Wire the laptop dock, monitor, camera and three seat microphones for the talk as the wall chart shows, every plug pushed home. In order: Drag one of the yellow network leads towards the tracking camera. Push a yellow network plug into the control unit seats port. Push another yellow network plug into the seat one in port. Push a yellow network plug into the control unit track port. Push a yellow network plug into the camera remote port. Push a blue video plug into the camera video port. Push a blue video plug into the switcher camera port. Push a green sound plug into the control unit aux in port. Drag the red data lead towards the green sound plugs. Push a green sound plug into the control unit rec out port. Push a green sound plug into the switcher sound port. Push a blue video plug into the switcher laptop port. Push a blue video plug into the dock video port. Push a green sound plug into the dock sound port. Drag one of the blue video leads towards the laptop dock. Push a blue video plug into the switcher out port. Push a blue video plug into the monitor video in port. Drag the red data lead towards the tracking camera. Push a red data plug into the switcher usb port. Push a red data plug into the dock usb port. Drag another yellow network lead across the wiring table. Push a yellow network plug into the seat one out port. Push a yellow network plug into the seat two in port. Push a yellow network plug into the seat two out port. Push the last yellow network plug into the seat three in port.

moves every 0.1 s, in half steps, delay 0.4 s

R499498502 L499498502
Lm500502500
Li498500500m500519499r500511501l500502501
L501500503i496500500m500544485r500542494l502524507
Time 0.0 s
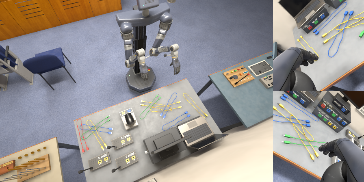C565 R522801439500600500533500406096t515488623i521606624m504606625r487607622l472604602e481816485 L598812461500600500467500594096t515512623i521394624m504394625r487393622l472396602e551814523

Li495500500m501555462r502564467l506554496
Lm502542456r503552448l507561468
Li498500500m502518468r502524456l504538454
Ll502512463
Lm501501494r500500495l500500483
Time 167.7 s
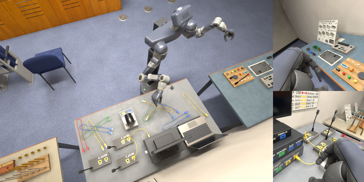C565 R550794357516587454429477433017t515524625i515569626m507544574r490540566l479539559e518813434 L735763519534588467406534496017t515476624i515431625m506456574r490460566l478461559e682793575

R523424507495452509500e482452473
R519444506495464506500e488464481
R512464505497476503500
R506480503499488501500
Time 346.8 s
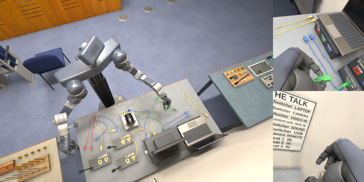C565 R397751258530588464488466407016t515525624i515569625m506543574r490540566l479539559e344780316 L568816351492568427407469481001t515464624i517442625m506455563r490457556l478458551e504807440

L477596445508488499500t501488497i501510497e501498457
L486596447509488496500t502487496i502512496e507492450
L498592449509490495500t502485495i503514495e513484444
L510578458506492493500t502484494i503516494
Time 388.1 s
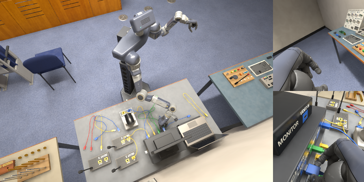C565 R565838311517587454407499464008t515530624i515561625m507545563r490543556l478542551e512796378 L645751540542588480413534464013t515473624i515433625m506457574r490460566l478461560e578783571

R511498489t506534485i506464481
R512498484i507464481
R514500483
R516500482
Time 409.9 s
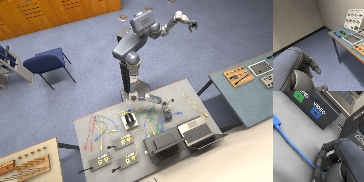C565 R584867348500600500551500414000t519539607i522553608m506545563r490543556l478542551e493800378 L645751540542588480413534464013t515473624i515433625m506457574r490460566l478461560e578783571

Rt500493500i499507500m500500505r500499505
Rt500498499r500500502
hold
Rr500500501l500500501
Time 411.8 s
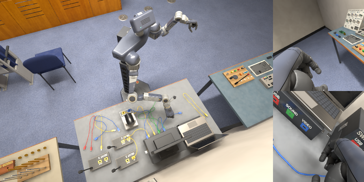C565 R584847348500600500551500414018t517524607i517570608m506544575r490540566l478539560e490795374 L645751540542588480413534464013t515473624i515433625m506457574r490460566l478461560e578783571

Rt501495508i498508510
Rt500482516i497521516
Rt500470515i499528513
Rt500471508i500523506
R497498500t498481501i501513500
Rt498491499i501506499
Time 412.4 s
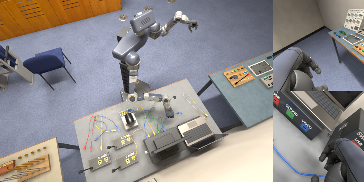C565 R584847348500600500551500414023t518521612i516575615m506544575r490540566l478539560e491795374 L645751540542588480413534464013t515473624i515433625m506457574r490460566l478461560e578783571

hold
hold
hold
hold
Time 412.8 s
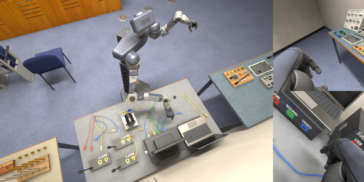C565 R584847348500600500551500414068t517490623i515603624m506544575r490540566l478539560e491795374 L645751540542588480413534464013t515473624i515433625m506457574r490460566l478461560e578783571

R501474498501502498500t500506502i500489502
R507446498501504496500t500512502i500483502
R525428497507512485500i499484501
R544426499514520473500t499511500i499489500e526490490
R556454506518524464500t500509499i500489499e523504503
R561494512519528456500t500509499i500489500e517526526
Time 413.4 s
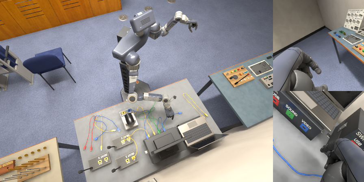C565 R584845347500600500551500414070t515488623i516603624m506544575r490540566l478539560e491795373 L645751540542588480413534464013t515473624i515433625m506457574r490460566l478461560e578783571

R555536520517528452500t500511500i500488500e505548552
R546564526513528451500t500512500i500495500e497560569
R533586529509524456500t500511500i500495500e494560576
R523596528506518464500t500510500i500496500e498550574
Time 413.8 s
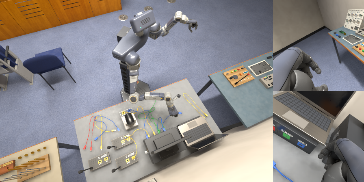C565 R593831348519598508539500408046t515503625i515584625m506544575r490540566l478539560e495793372 L645751540543588480413534464013t515473624i515433625m506457574r490460566l478461560e578783571

R516582522504510478500t500499500i500495500m500500499r500500499l501500499
R510560513503502490500t500505499i501490498m500500497r500500498l501500498
R505532504t500500499i500499500m499500500r501500500l501500500
R500510500498500499500t500507499i500495499m500500499r500500499l500500499
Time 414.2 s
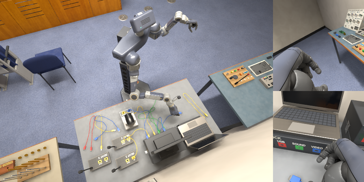C565 R606843352552585510520500402027t515517624i515574625m506544575r490540566l478539560e495805385 L645751540542588480413534464013t515473624i515433625m506457574r490460566l478461560e578783571

Rt500501501i499505501m500500502r500500501l500500501
Rt500503500i500498500m500500501
R499502502t500499501i500504501
R510518503
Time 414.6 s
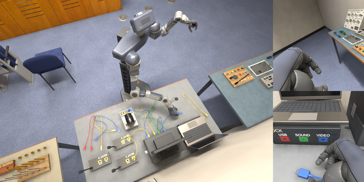C565 R609856356561579510516501401018t515521624i516566624m506543573r490540565l479539559e496809392 L645751540542588480413534464013t515473624i515433625m506457574r490460566l478461560e578783571

R525534504
R528536504500498500500
R523530503
R516524502
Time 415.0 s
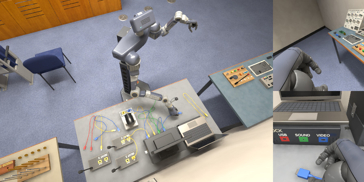C565 R609856356561579510516500401017t515524624i515568625m506543574r490540566l479539559e496809392 L645751540542588480413534464013t515473624i515433625m506457574r490460566l478461560e578783571

R512518504
hold
R500502500
hold
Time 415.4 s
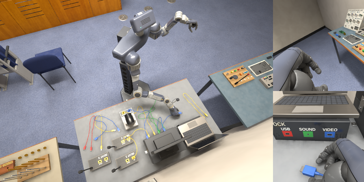C565 R615864356561579510517500401019t515523625i515571626m506543574r490540566l479539560e503808391 L645751540542588480413534464013t515473624i515433625m506457574r490460566l478461560e578783571

R497500500
Rt499506500i499495500
Rt499507500i499494500
Ri500494500
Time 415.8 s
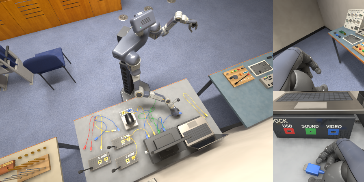C565 R617866357561579510516500401019t516523625i515571626m506543574r490540566l479539560e506807392 L645751540543588480413534464013t515473624i515433625m506457574r490460566l478461560e578783571

Rt500506500i501493500
Rt500505500i501493500
Rt499506500i500493500
Rt500506498i501493498
Rt500515495i502486495m500500497r500500497l500501498
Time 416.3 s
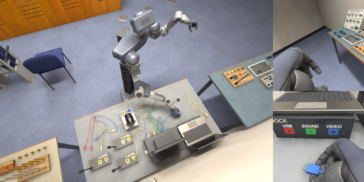C565 R617866357561579510516500401011t516529625i515565626m506543574r490540566l479539560e506807392 L645751540542588480413534464013t515473624i515433625m506457574r490460566l478461560e578783571

Rt502523491i504478490l501500497
Rt501522492i503480492m500500497r500500497l501500497
Rt500514495i502487495m500500497r500500497l501501497
Rt500510497i502490497m500500497r500500497l501500498
Rm500500497r500500497l500500498
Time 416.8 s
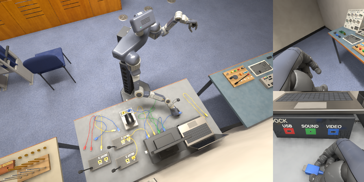C565 R617866357561579510516500401007t516530625i516561626m506544573r490540565l479539558e506807392 L645751540542588480413534464013t515473624i515433625m506457574r490460566l478461560e578783571

Rm500500497r500500497l500500498
Rm500500497l500500498
R498494499
R498474499m500500497r500501498l500501498e496494489
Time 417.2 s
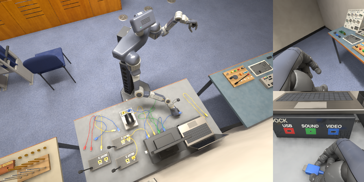C565 R617866357561579510516500401007t516531624i516561626m506544569r490540561l479540555e506807392 L645751540542588480413534464013t515473624i515433625m506457574r490460566l478461560e578783571

R498448499e490494484
R497420500e486494482
R497400500m500501498r499501499l500501499e488490480
R498392499500502500500t501512497e494486478
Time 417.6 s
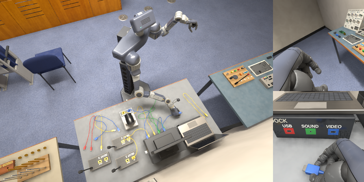C565 R617866357561579510516500401007t516531624i516562626m506544566r490540559l479540553e506807392 L645751540542588480413534464013t515473624i515433625m506457574r490460566l478461560e578783571

R500398500t501514496i502486495r500501499e501484476
R499420502t501516495i502484494r500502499e504486478
R497444500t501514496i501486495e502488484
R498470499t501511497i501490497
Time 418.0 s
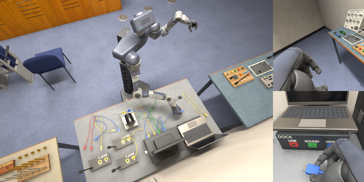C565 R617847357561579510516500401007t516531624i516562626m506545563r490541557l478541551e503806388 L645751540542588480413534464013t515473624i515433625m506457574r490460566l478461560e578783571

hold
hold
hold
B501501500
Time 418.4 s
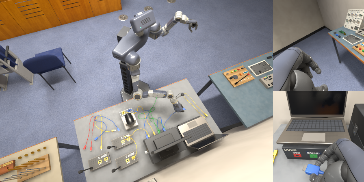C565 R617832357561579509515500401007t516531624i515561625m506545563r490543556l478542551e503803384 L645751540542588480413534464013t515473624i515433625m506457574r490460566l478461560e578783571

B505506500
B513515500
B523526500
B531535499
B536542499
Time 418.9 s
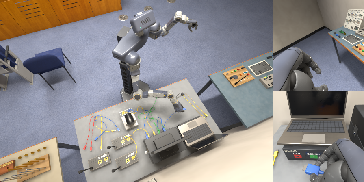C565 R617832357561579509515500401008t516531624i515562626m506545563r490543556l478542551e503803384 L645751540543588480413534464013t515473624i515433625m506457574r490460566l478461560e578783571

B539546500
B539546500
B537542499
B532537499
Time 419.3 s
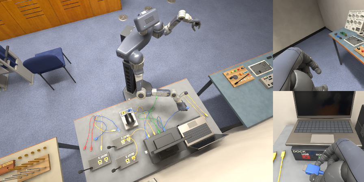C565 R628832361561578510515500401008t516531624i515562626m506545563r490543556l478542551e516803388 L656750544543588480413534465013t515473624i515433625m506457574r490460566l478461560e590784576

B526529500
B517520500
B508509500
hold
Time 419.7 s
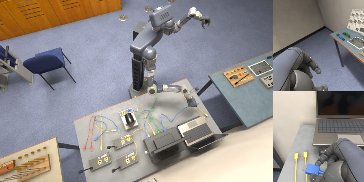C565 R654832371561579509515500401008t516531624i515562626m506545563r490543556l478542551e539803398 L683752554542588480413533465013t515473624i515433625m506457574r490460566l478461560e615783586

hold
hold
hold
hold
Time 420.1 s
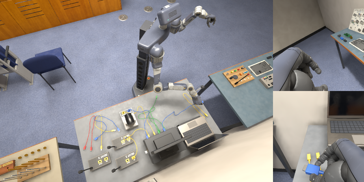C565 R665832376561579509515500401008t516531624i515562626m506545563r490543556l478542551e550803403 L694752558542588480413533465013t515473624i515433625m506457574r490460566l478461560e626783590

hold
hold
hold
hold
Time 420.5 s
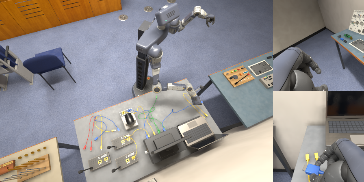C565 R663832375561579509515500401008t516531624i515562626m506545563r490543556l478542551e550803402 L692751558543588480413534465013t515473624i515433625m506457574r490460566l478461560e626783590

hold
hold
R490482487500504500500
R475464473500510500500
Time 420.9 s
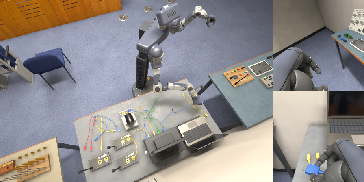C565 R664832375561579509515500401008t516531624i515562626m506545563r490543556l478542551e551803402 L693751558542588480413534465013t515473624i515433625m506457574r490460566l478461560e626783590

R452458458500526500500
R432464447500542500500e488506506
R420474443500552500500t502512497i502489497e488508509
R415482447500556500500t502514496i502486496e491510511
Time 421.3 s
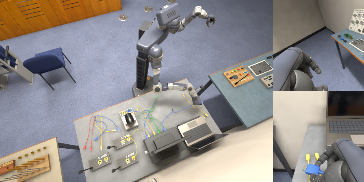C565 R664831374561579509514500401008t516531624i515562626m506545563r490543556l478542551e550803402 L693751558542588480413534465013t515473624i515433625m506457574r490460566l478461560e626783590

R411490451500558500500t502516495i503484494e493510515
R411496458500558500500t502518494i503482493e496510515
R411504464500558500500t502520493i504480492e499510514
R412512470500556500500t502523492i503478491e502508514
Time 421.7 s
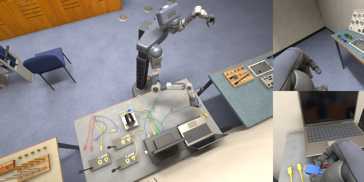C565 R651823363561579492487500401008t516531624i515562626m506545563r490543556l478542551e547804403 L693751558542588480413534465013t515473624i515433625m506457574r490460566l478461560e626783590

R416522475499556502500e503506512
R421532481499558502500e507506511
R427548489500558500500e513506513
R435564492500554500500e513506513
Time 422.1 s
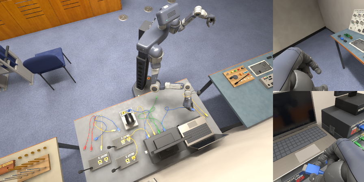C565 R632822353553579467447500415007t516531624i516561625m506545563r490543556l478542551e546806407 L693751558542588480413534465013t515473624i515433625m506457574r490460566l478461560e626783590

R455586496500538500500t501516495i503485495e513506513
R478602493502522501500t501514496i502487496
R503602480502510501500t501511497i502489497
R521590466t501514496i502487496
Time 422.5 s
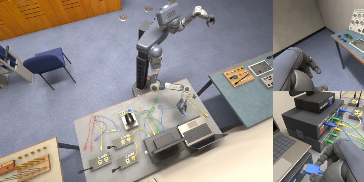C565 R614829348534579449417500445007t516531624i515561625m506545563r490543556l478542551e547808410 L693751558542588480413534465013t515473624i515433625m506457574r490460566l478461560e626783590

R525564464t501516495i503484494
R519538469t501518494i503482493
R508516483t502520493i504480492
R499504494t502522492i504478491
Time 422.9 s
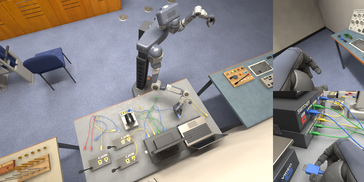C565 R609850345523579443407500463007t516531624i515562626m506545563r490543556l478542551e550809412 L693751558542588480413534465013t515473624i515433625m506457574r490460566l478461560e626783590

R497498500t502519494i503481493
Rt501512497i499488496
Rt502510498i499490497
Rt502510497i500490497
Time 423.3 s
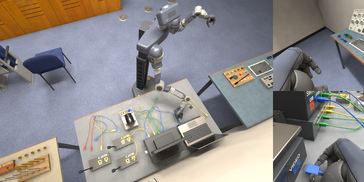C565 R613860338523579443407500463007t516531624i516561625m506545563r490543556l478542551e557805408 L693751558542588480413534465013t515473624i515433625m506457574r490460566l478461560e626783590

Rt502511497
hold
R498500496500502500500
R503500490503504500500
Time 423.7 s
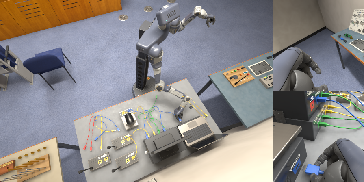C565 R613860339523579443407500463008t515530625i516561625m506545563r490543556l478542551e557805408 L693751558542588480413534465013t515473624i515433625m506457574r490460566l478461560e626783590

R505500486503504500500
R504500488503504500500
R503500490
R503498490
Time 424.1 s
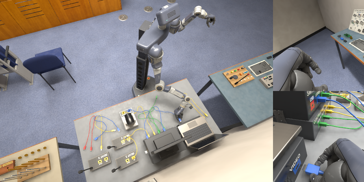C565 R613860338523579443407500463008t516531625i516562626m506545563r490543556l478542551e558805408 L693751558542588480413534465013t515473624i515433625m506457574r490460566l478461560e626783590

R501500493
R501500493
hold
Rt502512497i502488497
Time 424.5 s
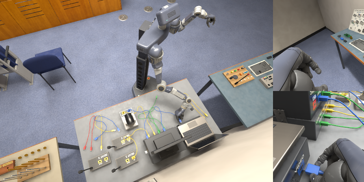C565 R614860335521580444406501466008t516531625i516562626m506545563r490543556l478542551e561803406 L693751558542588480413534465013t515473624i515433625m506457574r490460566l478461560e626783590

R498498496t502514496i502486496
Rt503516495i503484494
Rt503519494i503481493
R501498496t504525491i504475490
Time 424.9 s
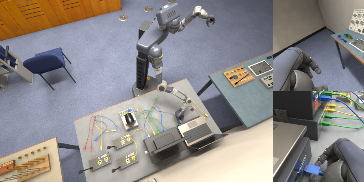C565 R615860334521580444406501465008t515531624i515562626m506545563r490543556l478542551e562802406 L693751558542588480413534465013t515473624i515433625m506457574r490460566l478461560e626783590

R503496492t506535484i507466483
R509496489i504465482
R514496485t508534484i500463480
R513500487t512533484i505464481
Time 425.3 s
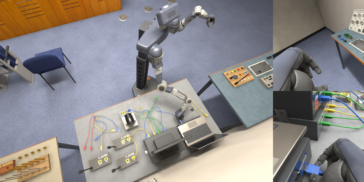C565 R615860334521580444406501465007t515531624i516561626m506545563r490543556l478542551e562802406 L693751558542588480413534465013t515473624i515433625m506457574r490460566l478461560e626783590

R517500485
R519500482
R520500480t509532485
R518500481
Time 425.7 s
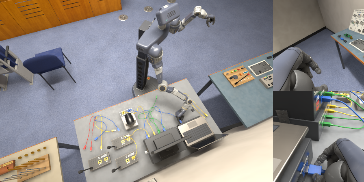C565 R615860333520580444406500466005t510534623i516562626m506545563r490543556l478542551e564800405 L693751558542588480413534465013t515473624i515433625m506457574r490460566l478461560e626783590

R518500481
R518500483
R515500484500496497500
R515502484
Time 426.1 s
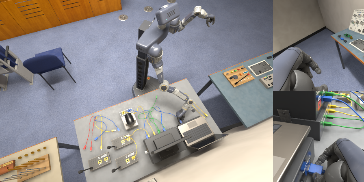C565 R617860332520580444406500467004t512535623i515564626m506545563r490543556l478542551e567799404 L693751559542588480413534465013t515473624i515433625m506457574r490460566l478461560e626783590

hold
hold
R509500492
R504500495
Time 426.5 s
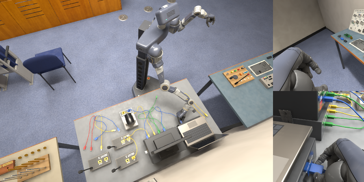C565 R617860331519581444406500467004t510536623i515565626m506545563r490543556l478542551e569797404 L692751559543588480413534465013t515473624i515433625m506457574r490460566l478461560e626783590

R500500500
R498498503
R498498503
hold
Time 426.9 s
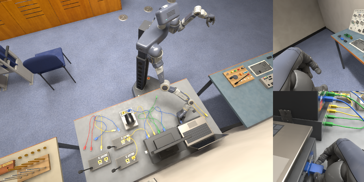C565 R617860332520581444406500467004t510536622i515565626m506545563r490543556l478542551e569798404 L693751559543588480413534465013t515473624i515433625m506457574r490460566l478461560e626783590

hold
Rt505524490i505470488
R500498500t502509497i502489497
Rt500499500i500501500
